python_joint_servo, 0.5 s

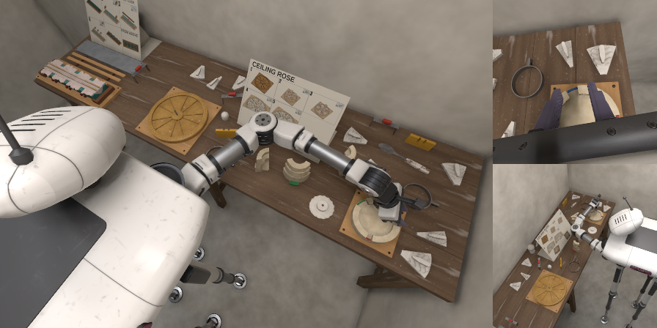R joints 13 89 85 88 108 57 -25, 573 -619 151, 11 -65 -75, -99 -16 -1, 39. Torso joints 652. Base. Camera 171 -348 965, 36 29 -89, 50 -86 -7
arm.servo_j([0.228, 1.550, 1.481, 1.540, 1.879, 0.996, -0.430])
arm.gripper.move(0.039)
torso.move(0.652)
base.move(0.000, 0.000, 0.000)

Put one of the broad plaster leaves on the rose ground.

arm.servo_j([0.512, 1.470, 1.505, 1.230, 1.835, 0.885, -0.219])
